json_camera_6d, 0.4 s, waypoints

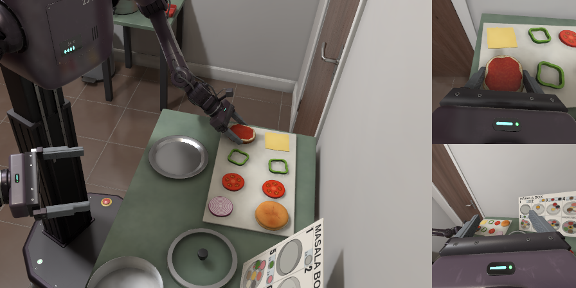R -257 65 822, 94 -9 32, 26 81 -52, 110. L 90 -40 1531, 71 62 33, -25 66 -71, 80. Base. Camera 1053, 9 -71 -70
{"right": {"position": [-0.257, 0.065, 0.822], "rotation": [0.209, -0.574, -0.791, 0.257, 0.813, -0.522], "gripper": 0.110}, "left": {"position": [0.090, -0.040, 1.531], "rotation": [0.657, -0.422, -0.625, -0.251, 0.659, -0.709], "gripper": 0.080}, "base": [0.000, 0.000, 0.000]}

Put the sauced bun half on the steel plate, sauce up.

{"right": {"position": [-0.257, 0.065, 0.822], "rotation": [0.210, -0.573, -0.792, 0.257, 0.814, -0.521], "gripper": 0.110}, "left": {"position": [0.091, -0.053, 1.518], "rotation": [0.658, -0.421, -0.625, -0.251, 0.660, -0.708], "gripper": 0.080}, "base": [0.000, 0.000, 0.000]}
